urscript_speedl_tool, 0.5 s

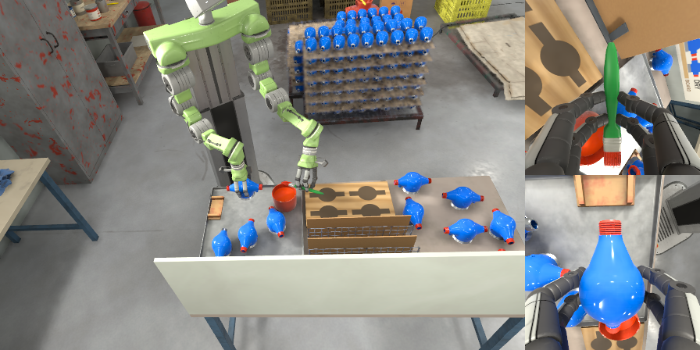R -236 1243 1095, 3 100 3, 8 -4 100, 69, tips 18 -43 146, 18 42 146, -18 42 146, -18 -43 146. L 40 1214 1038, -19 81 -56, -53 -56 -63, 12, tips 18 12 146, 18 -16 146, -18 -11 145, -18 11 145. Base. Camera 1396, -9 73 68, 99 12 0

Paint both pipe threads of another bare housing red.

speedl(in_tool([0.021, -0.028, 0.102, 0.04, 0.05, -0.16]), a=5) # right
rq_move(145) # right
set_thumb([0.000, 0.000, 0.000]) # right
set_index([0.000, 0.000, 0.000]) # right
set_middle([0.000, 0.000, 0.000]) # right
set_ring([0.000, 0.000, 0.000]) # right
speedl(in_tool([0.001, 0.000, 0.001, 0.00, 0.00, 0.00]), a=5) # left
rq_move(255) # left
set_thumb([0.000, 0.000, 0.000]) # left
set_index([0.000, 0.000, 0.000]) # left
set_middle([0.000, 0.000, 0.000]) # left
set_ring([0.000, 0.000, 0.000]) # left
set_base([0.000, 0.000, 0.000])
